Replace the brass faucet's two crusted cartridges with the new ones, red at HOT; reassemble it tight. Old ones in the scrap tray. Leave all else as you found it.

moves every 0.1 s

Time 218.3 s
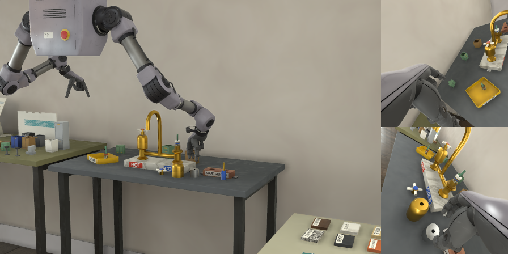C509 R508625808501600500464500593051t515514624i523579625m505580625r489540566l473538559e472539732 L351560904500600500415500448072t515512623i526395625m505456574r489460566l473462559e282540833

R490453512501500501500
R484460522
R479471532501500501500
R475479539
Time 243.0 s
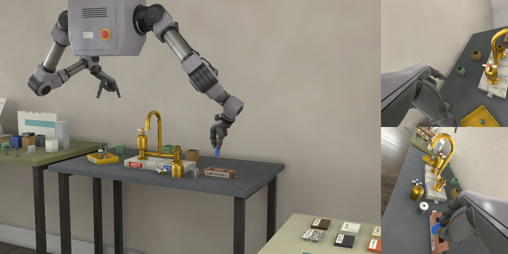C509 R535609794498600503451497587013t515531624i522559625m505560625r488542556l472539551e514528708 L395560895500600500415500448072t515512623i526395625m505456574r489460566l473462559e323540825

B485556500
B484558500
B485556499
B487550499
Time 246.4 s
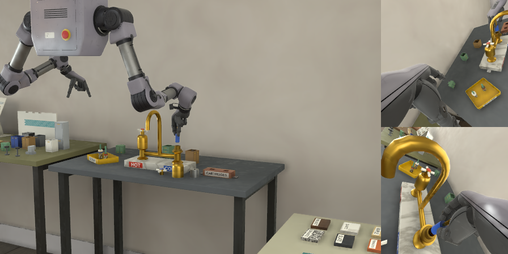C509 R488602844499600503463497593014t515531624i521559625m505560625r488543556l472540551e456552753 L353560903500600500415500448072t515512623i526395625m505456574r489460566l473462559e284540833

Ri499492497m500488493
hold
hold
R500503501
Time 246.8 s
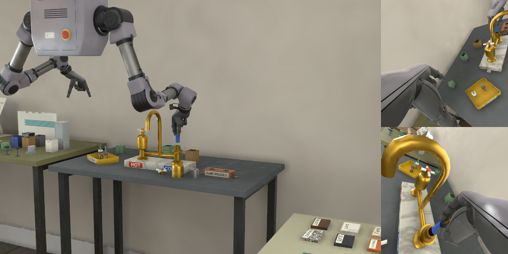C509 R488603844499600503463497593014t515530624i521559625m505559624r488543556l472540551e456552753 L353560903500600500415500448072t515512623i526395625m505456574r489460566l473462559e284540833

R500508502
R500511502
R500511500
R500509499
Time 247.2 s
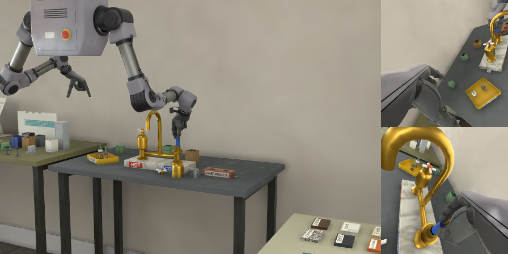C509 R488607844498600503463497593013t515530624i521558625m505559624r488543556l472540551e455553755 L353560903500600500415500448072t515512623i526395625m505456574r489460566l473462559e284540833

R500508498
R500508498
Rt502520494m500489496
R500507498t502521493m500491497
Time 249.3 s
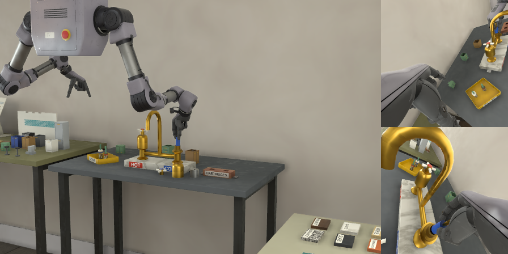C509 R488607844499600503463496593013t515531624i521559625m505560625r488543556l472540551e455552755 L353560903500600500415500448072t515512623i526395625m505456574r489460566l473462559e284540833

hold
R498503500
R498503500
R498502499
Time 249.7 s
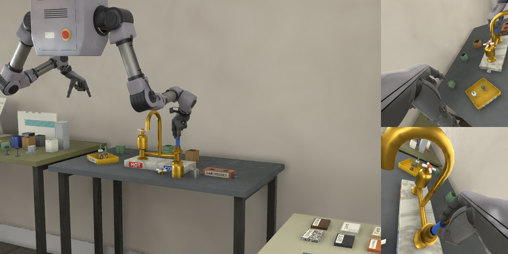C509 R488607844499600503463497593013t515531624i521559625m505560625r488543556l472540551e455553755 L353560903500600500415500448072t515512623i526395625m505456574r489460566l473462559e284540833

R498503498
R499505498
R500507498
R500508498
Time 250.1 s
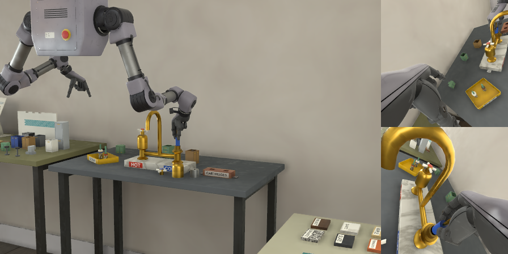C509 R488607844499600504463496593013t515531624i521559624m505559624r488543556l472540551e454553754 L353559903500600500415500448072t515512623i526395625m505456574r489460566l473462559e284540833

R500507498
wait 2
R500504498
R500502499
R498502500
R497502500
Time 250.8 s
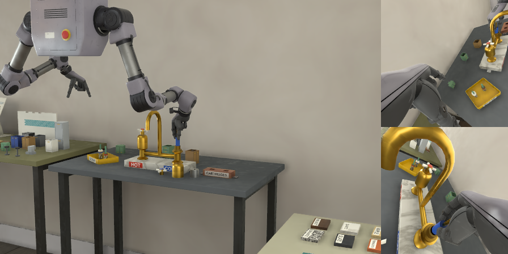C509 R487607844499600503463497593013t515531624i521559625m505559625r488543556l472540551e454553755 L353560903500600500415500448072t515512623i526395625m505456574r489460566l473462559e284540833

R497502499
R498502497
R500502496
R501502496
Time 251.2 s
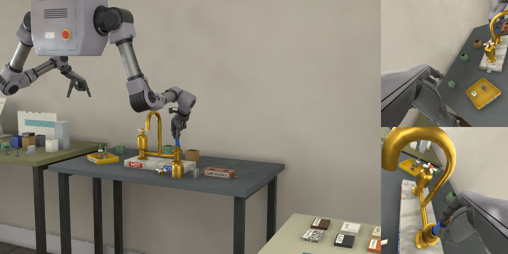C509 R487607844499600503463497593013t515531624i521559625m505560625r488543556l472540551e454553754 L353559903500600500415500448072t515512623i526395625m505456574r489460566l473462559e284540833

R502502498
R503500499
R503500500
R503500501
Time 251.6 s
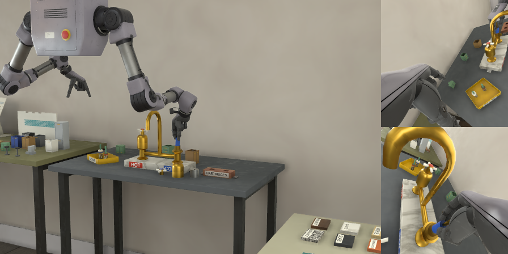C509 R488607843499600503463497593013t515531624i522559625m505560625r488543556l472540551e455552754 L353559904500600500415500448072t515512623i526395625m505456574r489460566l473462559e284540833

R502500502
R501499503
R500499503
R499499503
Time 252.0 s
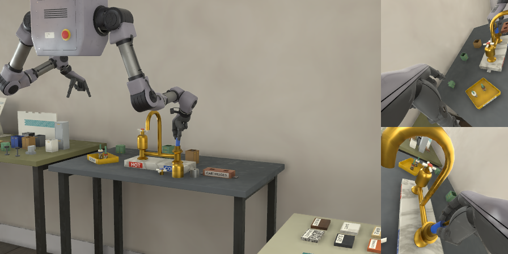C509 R488607844498600503463497593014t515531624i522559625m505560625r488543556l472540551e455552755 L353559903500600500415500448072t515512623i526395625m505456574r489460566l473462559e284540833

R498499502
R497500502t502519494m500489495
R497500500
R497500499
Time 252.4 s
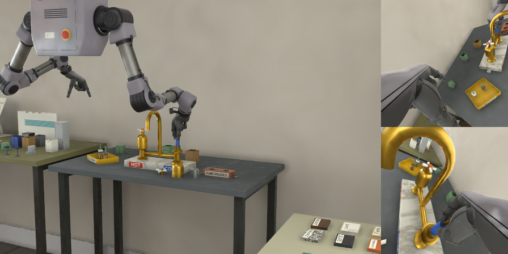C509 R487607844499600503463497593014t515531624i522559625m505560625r488543556l472540551e454553755 L353560903500600500415500448072t515512623i526395625m505456574r489460566l473462559e284540833

R499502498
R502505498
hold
R501502499
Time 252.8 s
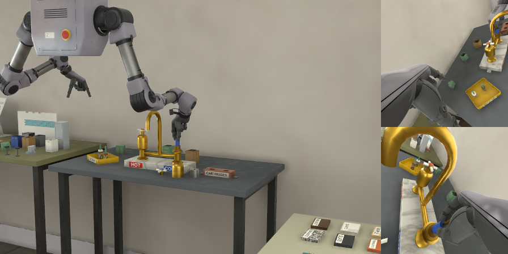C509 R488609844499600503463497593014t515531624i522559625m505560625r488543556l472540551e454553755 L353559903500600500415500448072t515512623i526395625m505456574r489460566l473462559e284540833

hold
hold
R500505500t504530487i499486494m500483491
R499509500t506540479i498480491m500478488
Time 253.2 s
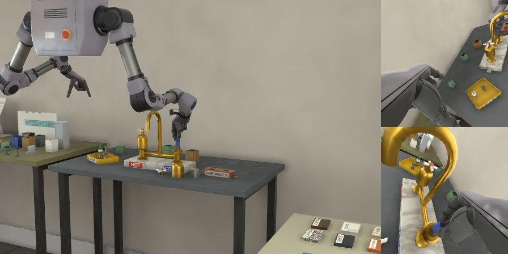C509 R488609844499600503463497593013t515531624i522559625m505560625r488543556l472540551e454553755 L353559903500600500415500448072t515512623i526395625m505456574r489460566l473462559e284540833

R499510499t506541478m500478487
R500509499t506541478i498479491m500477487
R500506500
Rm500476487
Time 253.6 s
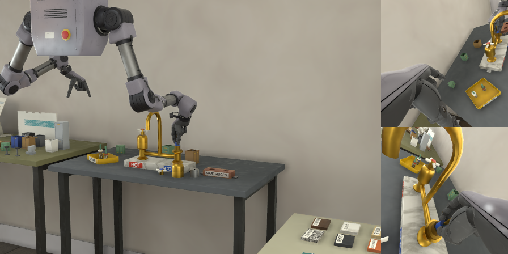C509 R487613843499600503463497593012t515532624i521559625m505560625r488543556l472540551e454553756 L353559903500600500415500448072t515512623i526395625m505456574r489460566l473462559e284540833

hold
hold
R500502499
R500504499
R500506498
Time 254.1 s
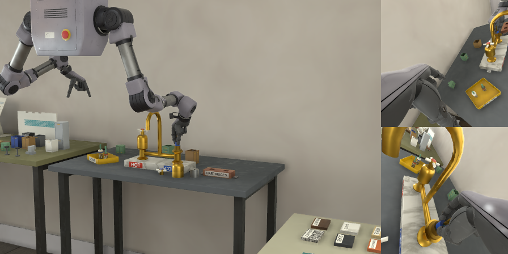C509 R487613843499600503463496593012t515532624i521559625m505560625r488543556l472540551e453553756 L353559903500600500415500448072t515512623i526395625m505456574r489460566l473462559e284540833

R500507498
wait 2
R500505499
R500503500
R500501501
R500500502
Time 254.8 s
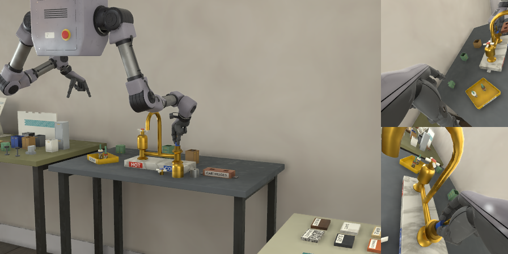C509 R487613843499600503463497593012t515532624i521559625m505560625r488543556l472540551e454553756 L353560903500600500415500448072t515512623i526395625m505456574r489460566l473462559e284540833

R500500502
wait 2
Rt502522492i499489496m500487494
Rt500501500i500499500m500499500
Rt500499500i500501500m500501500
hold
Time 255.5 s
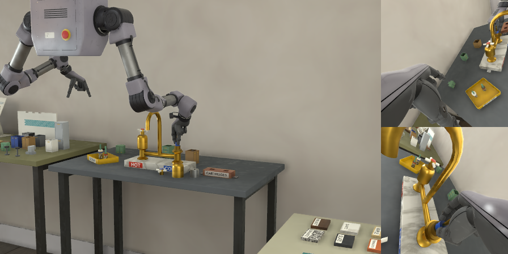C509 R487613844499600503463497593016t515529624i522559625m505560626r488543556l472540551e453553756 L353559903500600500415500448072t515512623i526395625m505456574r489460566l473462559e284540833

Rt500501500i500501500m500501500
Rt500500499i500501500m500501500
Rt500497499i501505500m500505500
Rt500494500i501510500m500509500r500498504l500499504
Rt499490500i501512500m500511500r500499505
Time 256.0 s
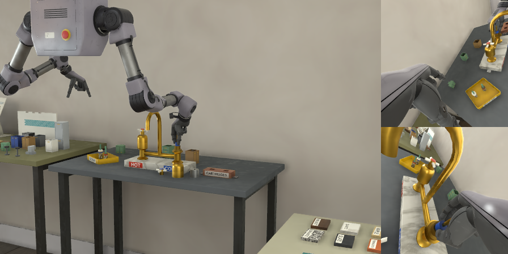C509 R487613844499600503463497593028t515525624i522567625m505568625r488542558l472540553e453553756 L353559903500600500415500448072t515512623i526395625m505456574r489460566l473462559e284540833

Rt500494501i501508500m500507500r500499505l500499504
Rr500499505l500499504
Rr500499505l500499504
R500496500t500501500r500499504l500499503
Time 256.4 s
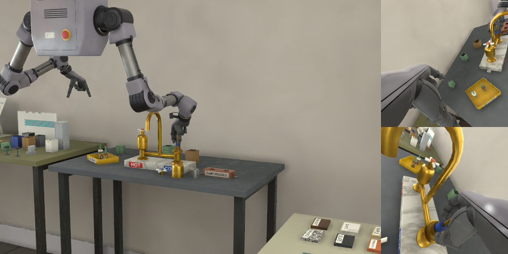C509 R487613844499600503463497593038t515520624i523573625m505573625r489541564l473538558e453553756 L353559903500600500415500448072t515512623i526395625m505456574r489460566l473462559e284540833

R500489500r500499502
R500478500
R500466500
R496465492
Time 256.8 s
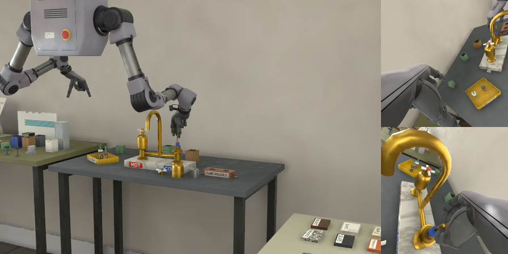C509 R487602844499600503463497593037t515520624i523573625m505573625r489540566l473538559e455552754 L353559903500600500415500448072t515512623i526395625m505456574r489460566l473462559e284540833

R488477478
R479493465499500500500
R475506459
R472514457
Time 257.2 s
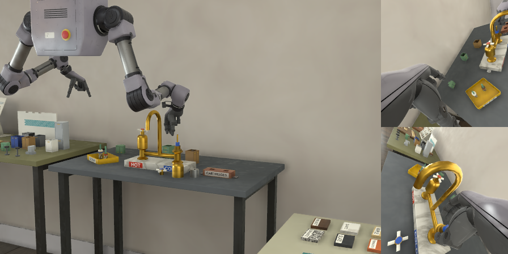C509 R478600829499600502464498593037t515520624i523573625m505573625r489540566l473538559e453550737 L353560903500600500415500448072t515512623i526395625m505456574r489460566l473462559e284540833

R470517459499500500500
R465518463
R460518469
R456519476499500500500
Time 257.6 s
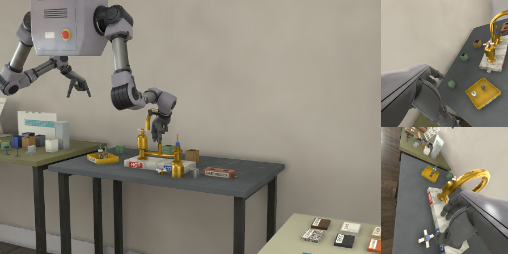C509 R463607814500600502464499593037t515520624i523573625m505573625r489540566l473538559e439547722 L353560903500600500415500448072t515512623i526395625m505456574r489460566l473462559e284540833

R453520483
R452519491
R453517495499500500500
R461514498
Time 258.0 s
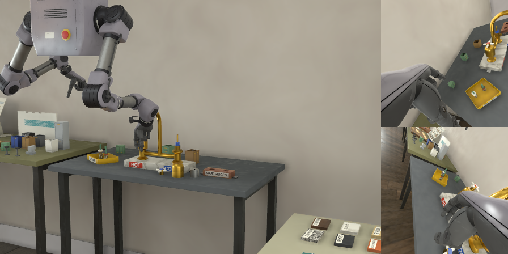C509 R442615810500600500464500593037t515520624i523573625m505573625r489540566l473538559e412546724 L353559903500600500415500448072t515512623i526395625m505456574r489460566l473462559e284540833

R473510500
R485506500
hold
hold
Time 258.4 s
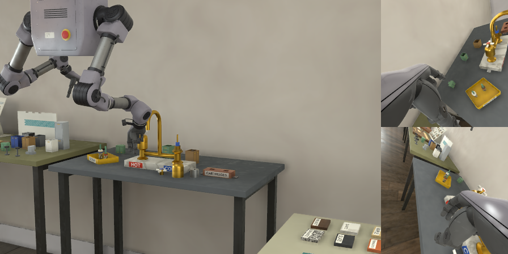C509 R437617810500600500464500593037t515520624i523573625m505573625r489540566l473538559e402545727 L353559903500600500415500448072t515512623i526395625m505456574r489460566l473462559e284540833

hold
hold
hold
R500500500 B503503500
B507510500
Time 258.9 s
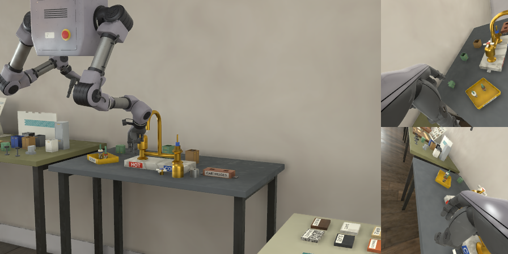C509 R437617810500600500464500593037t515520624i523573625m505573625r489540566l473538559e402545728 L353560904500600500415500448072t515512623i526395625m505456574r489460566l473462559e283540834

B512519500
B517528500
B521534500
B525540499
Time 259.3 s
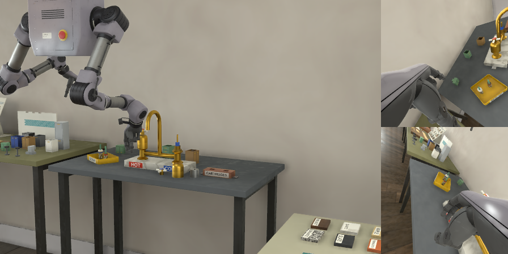C509 R430617821500600500464500593037t515520624i523573625m505573625r489540566l473538559e395545739 L346560915500600500415500448072t515512623i526395625m505456574r489460566l473462559e277540845

B529545499
B532550500
B534555500
B535556499
